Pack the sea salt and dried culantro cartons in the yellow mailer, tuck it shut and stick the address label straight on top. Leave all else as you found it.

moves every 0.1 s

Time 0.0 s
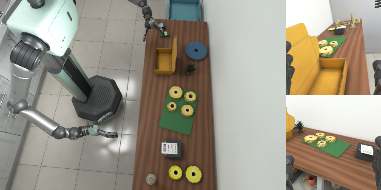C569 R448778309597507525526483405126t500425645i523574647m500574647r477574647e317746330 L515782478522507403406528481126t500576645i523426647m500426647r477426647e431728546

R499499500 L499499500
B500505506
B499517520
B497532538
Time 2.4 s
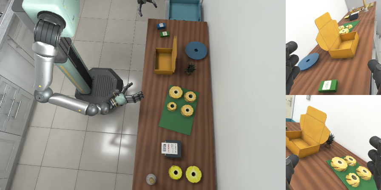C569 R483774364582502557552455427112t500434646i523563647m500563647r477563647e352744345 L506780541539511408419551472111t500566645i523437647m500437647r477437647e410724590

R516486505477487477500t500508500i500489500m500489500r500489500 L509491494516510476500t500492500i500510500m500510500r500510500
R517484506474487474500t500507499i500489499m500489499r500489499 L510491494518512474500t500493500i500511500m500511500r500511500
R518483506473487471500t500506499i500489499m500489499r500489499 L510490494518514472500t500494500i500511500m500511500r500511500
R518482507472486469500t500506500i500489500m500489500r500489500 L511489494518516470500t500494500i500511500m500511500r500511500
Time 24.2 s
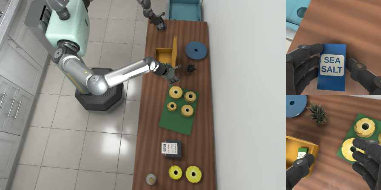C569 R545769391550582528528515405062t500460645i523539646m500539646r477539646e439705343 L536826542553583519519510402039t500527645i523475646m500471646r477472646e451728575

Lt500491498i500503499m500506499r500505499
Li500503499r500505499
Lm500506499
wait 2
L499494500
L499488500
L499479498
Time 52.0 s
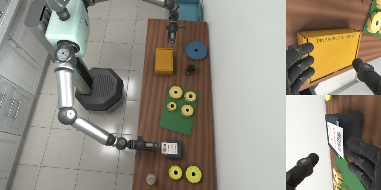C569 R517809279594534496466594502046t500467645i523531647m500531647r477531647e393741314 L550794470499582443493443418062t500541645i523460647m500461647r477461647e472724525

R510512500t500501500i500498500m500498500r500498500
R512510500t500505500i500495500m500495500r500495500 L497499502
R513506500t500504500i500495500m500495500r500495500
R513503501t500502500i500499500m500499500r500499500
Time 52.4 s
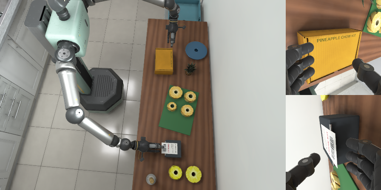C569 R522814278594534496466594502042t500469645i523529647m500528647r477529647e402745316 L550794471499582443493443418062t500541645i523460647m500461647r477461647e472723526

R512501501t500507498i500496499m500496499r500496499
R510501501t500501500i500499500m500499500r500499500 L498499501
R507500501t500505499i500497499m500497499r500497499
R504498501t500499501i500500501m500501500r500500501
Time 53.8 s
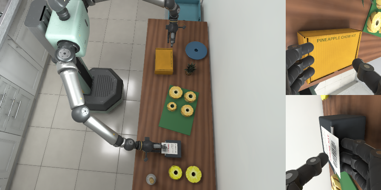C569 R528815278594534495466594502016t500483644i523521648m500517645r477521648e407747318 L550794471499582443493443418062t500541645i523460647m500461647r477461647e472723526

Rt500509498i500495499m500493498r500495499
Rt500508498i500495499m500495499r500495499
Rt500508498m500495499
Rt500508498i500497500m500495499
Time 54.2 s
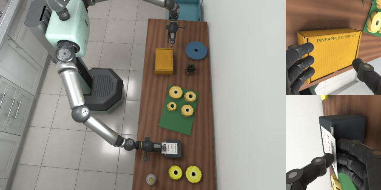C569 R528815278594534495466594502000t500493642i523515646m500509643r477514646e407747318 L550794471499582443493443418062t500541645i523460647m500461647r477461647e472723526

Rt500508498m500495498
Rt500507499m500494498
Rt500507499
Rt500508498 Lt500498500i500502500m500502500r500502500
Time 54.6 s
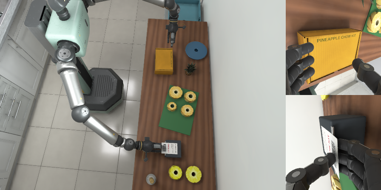C569 R528815278594534495466594502000t500496642i523513647m500510643r477513646e407747318 L550794471499582443493443418062t500541645i523460647m500461647r477461647e472723526

R499497501t500509496 Lt500495500i500505500m500505500r500505500
R498496501t500511494
R498492501t500512492 Lt500495500i500505500m500505500r500504500
R496488501500500501500 Lt500493498i500504499m500504499r500504499
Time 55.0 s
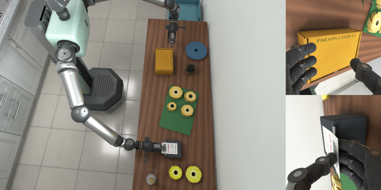C569 R528814278594534495466594502000t500497642i523513647m500511644r477513646e406747318 L550794471499582443493443418055t500537645i523464647m500465647r477465647e472723526

R493482501500500503500 Lt500499500i500501500m500501500r500501500
R489477500500500506500t500501498 Lt500499500i500501500m500501500
R485471501500500508500 Lt500501500
R482469502500500510500
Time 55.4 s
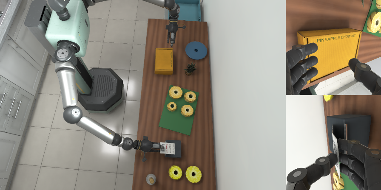C569 R524805278591541495459591502000t500498641i523513647m500511644r477513646e397739315 L550794471499582443493443418050t500534645i523467647m500467647r477466647e472723526

R480469505501500510500t500503498
R479471509501500510500t500505498
R482476518500499509500t500507497 Lr500501500
R488483528500499507500
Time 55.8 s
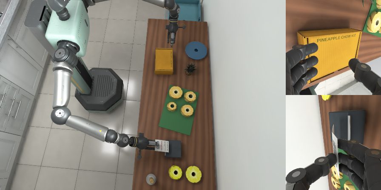C569 R515793282585553496447585503000t500498641i523513647m500511644r477513646e385736313 L550794471499582443493443418050t500535645i523467647m500467647r477466647e472723526

R495491539
R501496546500500502500
R504498551
R504498551501500501500
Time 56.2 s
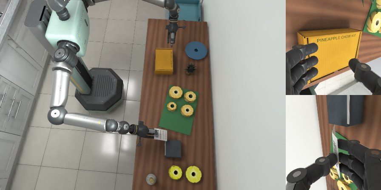C569 R515791300582557496443582502000t500498641i523513647m500512644r477513646e381736313 L550794471499582443493443418050t500535645i523467647m500467647r477467647e472723526

R504499553501500501500
R504499552500500501500
R504499551500499501500
R504499552500499501500
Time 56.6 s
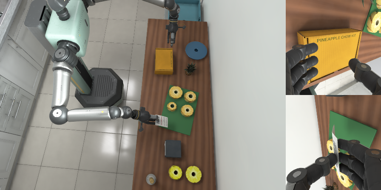C569 R517791320581558496442582503000t500498641i523513647m500512644r477513646e385735313 L550794471499582443493443418050t500535645i523467647m500467647r477467647e472723526

R504499551500500501500
R504498551500500501500
R504499551500500501500
R504499551500500501500e534490507
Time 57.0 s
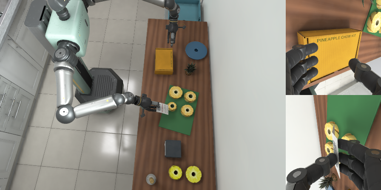C569 R520792344580559496441580503000t500498641i523513647m500512644r477513646e394733314 L550794471499582443493443418050t500535645i523467647m500467647r477467647e472723526

R505498552
R505498551500500501500
R503500551
R504498551500500501500
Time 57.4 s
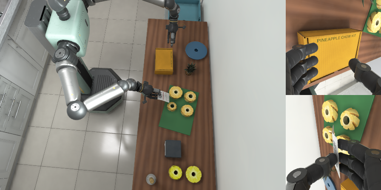C569 R523792367580560496440580503000t500498641i523513647m500512644r477513646e410729318 L550794471499582443493443418050t500535645i523467647m500467647r477467647e472723526

R504499552e547488523
R504499551500499501500
R504498552500499501500
R504499552500500501500
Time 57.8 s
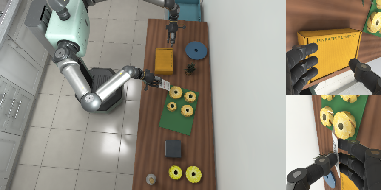C569 R525792389579562497438579503000t500498641i523513647m500512644r477513646e429725329 L550794471499582443493443418050t500535645i523467647m500467647r477467647e472723526

R505499552500500501500
R505499551500500501500e541492542
R504499552500500501500e539492546
R504498552500500501500e536496548
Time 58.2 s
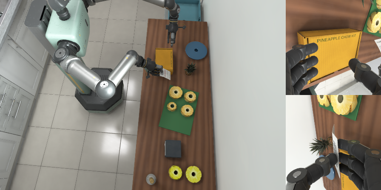C569 R528792408578563497437578503000t500498641i523513647m500512644r477513646e447722346 L550794471499582443493443418050t500535645i523467647m500467647r477467647e472723526

R504499551e531498548
R504499551500500501500e526493550
R504499549e522493551
R504499549500500501500e519498551
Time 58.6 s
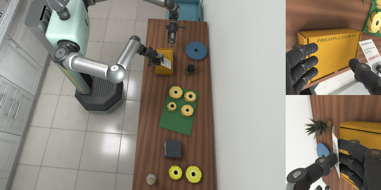C569 R530792434577564497436577503000t500498641i523513647m500512644r477513646e459719368 L550794471499582443493443418050t500535645i523467647m500467647r477467647e472723526

R503499544
R502499537
R501499526
R500499516500500500500
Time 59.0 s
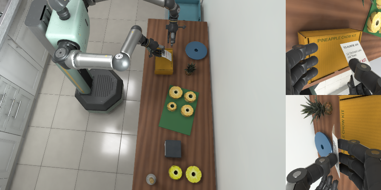C569 R532792450576565497435576503000t500498641i523513647m500512644r477513646e464720384 L550794471499582443493443418050t500535645i523467647m500467647r477467647e472723526

R499499507
hold
R499499499
hold
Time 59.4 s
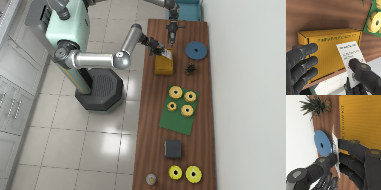C569 R532792452576565497435576503000t500498641i523513647m500512644r477513646e464720386 L550794471499582443493443418050t500535645i523467647m500467647r477467647e472723526

hold
hold
R499499498
R499500497 L497499498
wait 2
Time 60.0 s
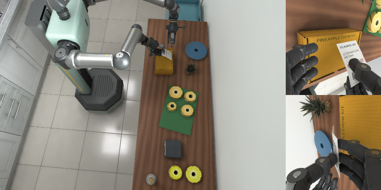C569 R532792451576565497435576503000t500498641i523513647m500512644r477513646e464720385 L550794471499582443493443418050t500535645i523467647m500467647r477467647e472723526

hold
R499501500 L496501498
R499505499 L495502494
R499511499 L492505489
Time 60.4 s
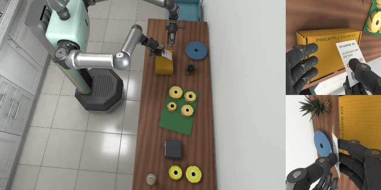C569 R532793451576565497435576503000t500498641i523513647m500512644r477513646e464721385 L549794470499582443493443418050t500535645i523467647m500467647r477467647e472723526

R498515498 L490507484
R494517499500501501500 L489509482
R490518499 L488509481
R488518500500500502500 L488509480
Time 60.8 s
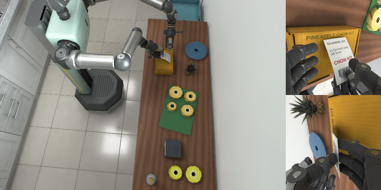C569 R531800451575566496434575503000t500498641i523513647m500512644r477513646e465725386 L546798463499582443493443418050t500535645i523467647m500467647r477467647e472726528

R489517500 L488509481499499500500
R491515500500500502500 L489509480
R494512500500500503500 L492508482
R496508500 L494508481
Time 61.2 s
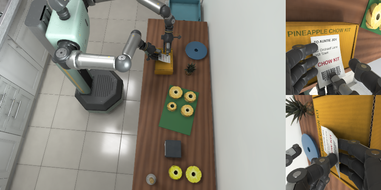C569 R527808451573569496432573503000t500498641i523513647m500512644r477513646e465729386 L542803454500581442494442419050t500535645i523467647m500467647r477467647e472729528

R497504500 L496508482
R498501500 L497507484
L498507489
L498508493
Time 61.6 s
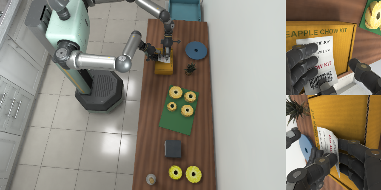C569 R527810451572569496431572503000t500498641i523513647m500512644r477513646e465729386 L541806447499581442494442419050t500535645i523467647m500467647r477467647e472731524

L498508497
L498507500
L498507500r500498501
L498506500r500496501
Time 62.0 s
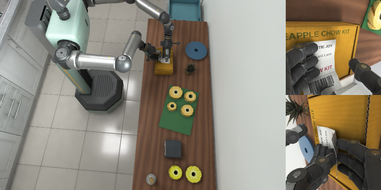C569 R527810451572569496431572503000t500498641i523513647m500512644r477513646e465730386 L541809447499581442494442419050t500535645i523467647m500467647r477471646e473733523

L498505500
Lr500492501
Lm500499500r500491502
Li500498500r500489502
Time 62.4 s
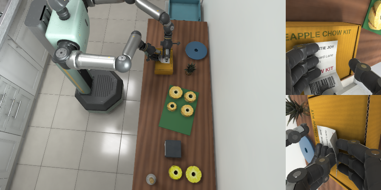C569 R527810451572569496431572503000t500498641i523513647m500512644r477513646e465730386 L541810447500582442494442419049t500535645i523468646m500468646r477473645e473733522

Lm500498500r500488502
R499498500t500502499m500493497 Lr500487502
R499497500t500501499m500498499 Lr500486503
R499496500t500499500m500501500 L498504499i500497501m500498501r500485503
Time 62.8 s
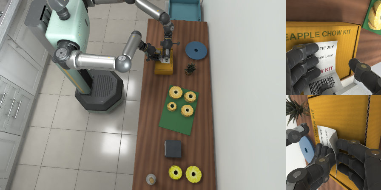C569 R527810451572569496431572503000t500498642i523513647m500513645r477513646e465730386 L541810447499582442494442419049t500535645i523468646m500468646r477472645e473733522

R500496500i500501500r500501500e499497500 Lm500498501r500485503
R500496500i500502500m500499499r500502500e499497500 Lr500485502
R500496500t500498500e500497501 Lm500498501r500485502
R501496500t500496500i500504500m500499498r500504500 Lr500484502
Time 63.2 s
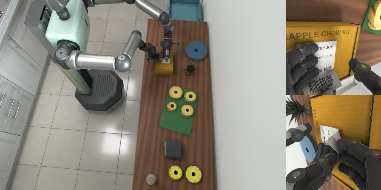C569 R528809451572569497431573503003t500497641i523514647m500518646r477514646e465728386 L541810446500582442494442419050t500535645i523467646m500467647r477470647e473733522

R501496500t500489502i500506500m500504499r500507500 Lr500484501
R500497500t500483503i500508500m500508499r500509500 Lr500484501
R500497500t500484503m500508499r500506500 Lr500484501
R501497500m500507499r500502500 Lm500498500
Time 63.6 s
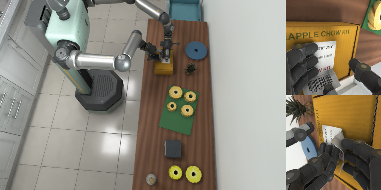C569 R528808451572569496431572503022t500486643i523521647m500525646r477522646e465728386 L541809446500582442494442419050t500535645i523467647m500467647r477468647e473733522

Rt500493501 Lr500484500
Rm500502500
R499499500
hold
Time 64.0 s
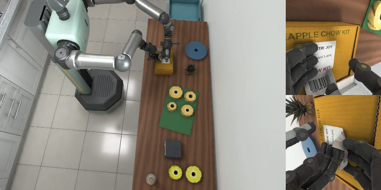C569 R529807451572569496431572503036t500477645i523524647m500531646r477523646e465727386 L541809446500582442494442419050t500535645i523467647m500467647r477467646e473733522

Rt500495500i500503499m500503500r500503500 Lr500485501
R497498500500500501500t500492500i500507499m500507500r500506500
R495497500500500503500t500489500i500510499m500511500r500510500
R491495499500499505500t500488500i500511500m500513500r500511500
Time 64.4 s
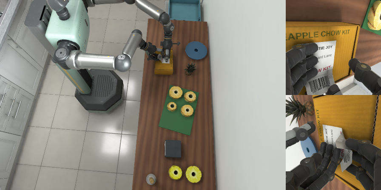C569 R528807451571570496430571503049t500471645i523529646m500537647r477528646e465727386 L541810446500582442494442419050t500535645i523467647m500467647r477467646e473733522

R485492498500499506500t500488500i500512500m500515499r500512500 Lr500485502
R479487494500499507500t500488500i500512500m500517498r500512500e497485492 L499505501
R475483489499498508500t500491500m500516497e495475490
R474480481497496507500i500505500e491468482
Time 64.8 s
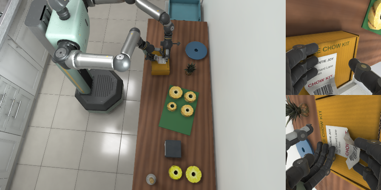C569 R521803448565576498424565502076t500459645i523543646m500552647r477541647e464721383 L541809446499582442495442419049t500535645i523467647m500468646r477467646e473733522

R475478472496494506500e487466475
R479476462494490506500m500504497e482470463 Li500501500m500497501
R485477455492487505500m500500499e478479454 Lm500499500r500481502
R489479453491485503500m500495500e474486449 Lm500501499r500480502
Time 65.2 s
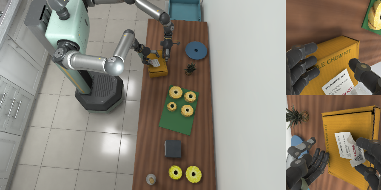C569 R513795436561579499421560488084t500456645i523545646m500557645r477543646e456708368 L541809446499582442495442419052t500535645i523466647m500465647r477470646e473733521

R490481453491485502500m500494501 L499504500m500502499r500480502
R491481455491485502500m500493501 L498494501500500499500m500501500r500479502
R492481458491486502500m500495502 L498482501r500479502
R493485469493490501500m500495501 L495474502
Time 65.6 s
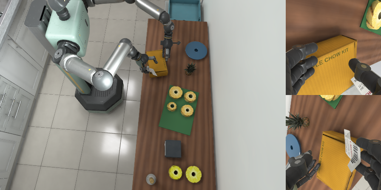C569 R509787416558581502425555463078t500456645i523545646m500551645r477543646e442706347 L541807446499582443495443418050t500535645i523466647m500467646r477461648e473731523

R495490481496494500500m500498501 L493472501r500501499
R497495492498497500500i500499500 L494482502r500513499
Lr500515499
L499499501r500511499
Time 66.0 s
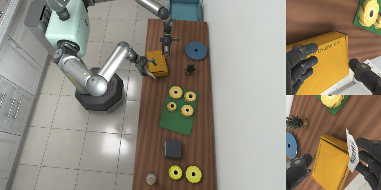C569 R508783409558582503428553454075t500456645i523544646m500548647r477543646e438706342 L539799446500582442494442418050t500534645i523466647m500467647r477461647e472727526

Ri500499500 Lr500506499
R498499500
hold
hold
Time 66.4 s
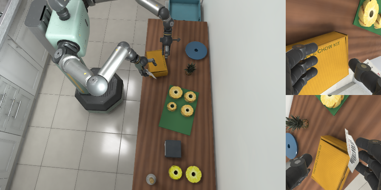C569 R508783409558582503428552454075t500456645i523544646m500548647r477543646e438706342 L539799446500582442494442418050t500534645i523466647m500467647r477466646e472727526

L499499502
hold
hold
R499499501
hold
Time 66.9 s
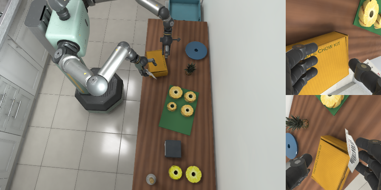C569 R508783409558582503428552455075t500456645i523544646m500548647r477543646e438706342 L539799447500582442494442418050t500534645i523466647m500467647r477466646e472727526

L496500500
L491501498500499500500
L483503495500496500500
L475505492500494500500
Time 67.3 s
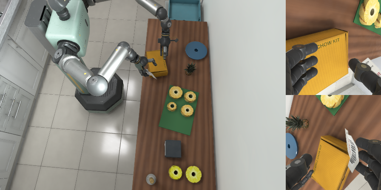C569 R508783409558582503428552455075t500456645i523544646m500548647r477543646e438706342 L536799445501582442496442418050t500534645i523466647m500467647r477466646e472728530

L469506491500493500500
L467506490500493500500
L467507489500493500500
L472508490499494500500
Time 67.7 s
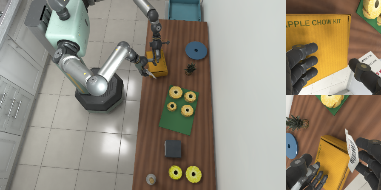C569 R508783409558582503428553455075t500456645i523544646m500548647r477543646e438706342 L521803440508582443506443418050t500534645i523466647m500467647r477466646e470732540

L479511493499495500500
L487513496
L494513499
L497513500
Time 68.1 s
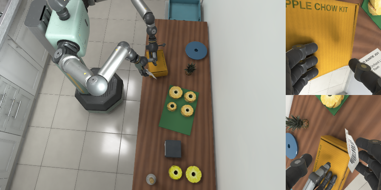C569 R508783409558582503428552455075t500456645i523544646m500548647r477543646e438706342 L517809439510581443509442419050t500534645i523466647m500467647r477468646e469736543

L500509501
L503505502500501500500
L507503504500503500500i500499500
L512503506500504500500
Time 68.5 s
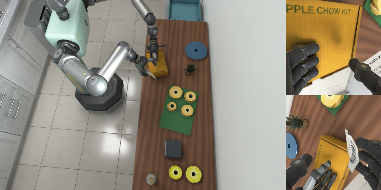C569 R507783409558582503428553455075t500456645i523544646m500548647r477543646e438706342 L518810440508581443507442419048t500534645i523469646m500469646r477468646e469737541

L514502507500505500500i500497500
L515502507500505500500r500498501
L515502507500505500500i500496500m500496500r500497501
L515502508500505499500i500495501m500495501r500496501
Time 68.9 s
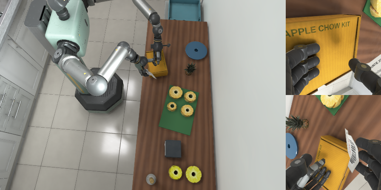C569 R508783409558582503428553455075t500456645i523544646m500548647r477543646e438706342 L525810442504582442501442418047t500534645i523470646m500470646r477470646e470736538

R499498503 L512500507500504499500i500494501
R499496507501501499500 L508496506i500494501m500495501r500495501
R500493514503503498500 L506490507500502500500i500494501m500495501r500495501
R500489523505506496500e511490518 L505482509m500496501
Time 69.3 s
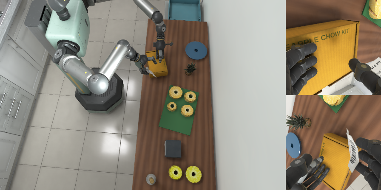C569 R508781413559580504428555459075t500456645i523544646m500548647r477543646e439705344 L529808444502582442498443418052t500534645i523464647m500465647r477465647e471734536

R503487530506508495500 L507478515i500501500m500501500r500501500
R508488535507509494500 L512480524
R516492538508509494500 L518483532i500503499
R523497537508509494500 L520486535i500502500
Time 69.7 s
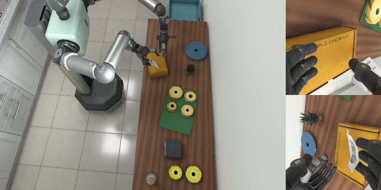C569 R514777428566575503428565475075t500456645i523544646m500548647r477543646e447701356 L535800455502582442497442418051t500534645i523466646m500466647r477466647e470728538

R528500535508509494500 L521486536
R529501535508510494500e521506540 L520486535
R527501533507509494500e518506539 L515489528
R524500530506508494500e515508535 L510492519
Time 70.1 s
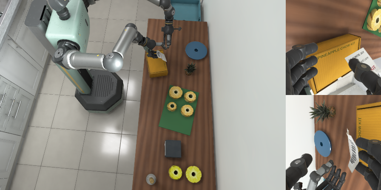C569 R527778443573569501432573493075t500456645i523544646m500548647r477543646e456703373 L544795469502581442497442419051t500534645i523467647m500466647r477466647e470724538

R519500523505506495500e511508527 L505494510
R512499515504504496500 L501497503
R506499508
hold
